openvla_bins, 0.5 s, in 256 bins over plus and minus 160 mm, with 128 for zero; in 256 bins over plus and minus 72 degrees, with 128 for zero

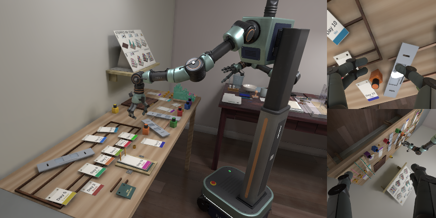R 458 -251 1602, -85 52 -6, -19 -42 -89, 126, tips 0 -75 146, 12 74 147, -12 74 147. L -149 43 1263, -5 92 38, 69 -24 68, 57, tips 0 37 135, 12 -36 136, -12 -37 137. Base. Camera 615, 5 -92 -39

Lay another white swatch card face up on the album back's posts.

129 128 129 128 128 128 255 128 128 128 128 128 128 128 128 128 129 127 128 128 128 128 114 128 128 128 128 128 128 128 128 128 114 84 110
